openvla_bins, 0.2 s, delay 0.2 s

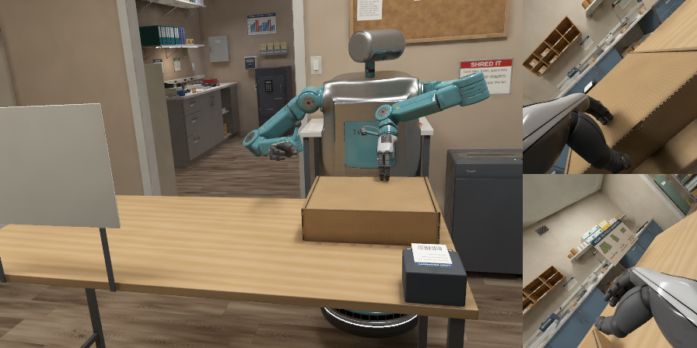R 91 -69 1475, 34 23 -91, -94 15 -31, 30, tips 15 24 124, 21 69 126, 4 69 125. L 414 4 1487, 3 99 13, 24 -13 96, 66, tips 15 -6 125, 22 -87 125, 4 -88 125. Base. Camera 536, -7 -96 -27

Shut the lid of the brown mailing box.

128 128 128 128 128 128 78 128 128 128 128 128 128 128 128 128 128 125 127 128 128 128 174 128 128 128 128 129 128 128 128 128 128 128 128
